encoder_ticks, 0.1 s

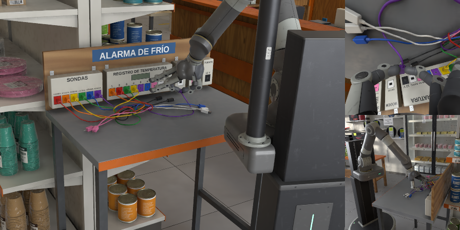R joints 0 29 23 114 -48 14 -35, 652 209 67, 46 18 -87, -4 98 18, 8, tips 0 -17 157, 30 127 155, 0 14 159, -30 124 158. Torso joints 728. Camera -1175 636 687, 91 -20 -36, -20 -98 4
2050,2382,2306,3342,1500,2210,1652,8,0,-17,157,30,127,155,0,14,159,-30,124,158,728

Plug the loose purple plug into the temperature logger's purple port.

2154,2406,2458,3332,1550,2235,1536,0,0,4,143,30,126,156,0,-18,135,-30,126,156,728
